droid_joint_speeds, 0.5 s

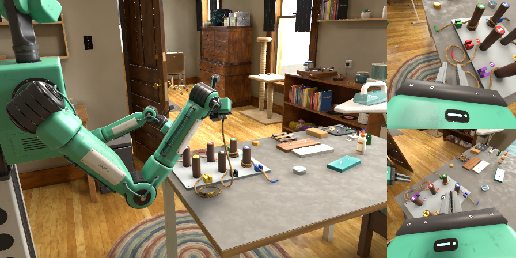R joints 36 -2 2 108 34 -95 144, 678 -135 1090, 62 57 -53, 74 -66 16, 6. L joints 15 27 -12 105 -143 63 -8, 653 256 878, 70 -33 -64, -44 -90 -1, 22. Torso joints 661. Base. Camera 145 -1182 1420, 35 89 -31, 93 -37 -3

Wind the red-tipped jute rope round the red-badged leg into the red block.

[0.20, -0.02, -0.02, 0.09, 0.21, -0.27, -0.03, 1.00, -0.01, 0.01, 0.00, 0.02, 0.00, 0.00, 0.01, 0.80, 0.000, 0.000, 0.000, 0.000]
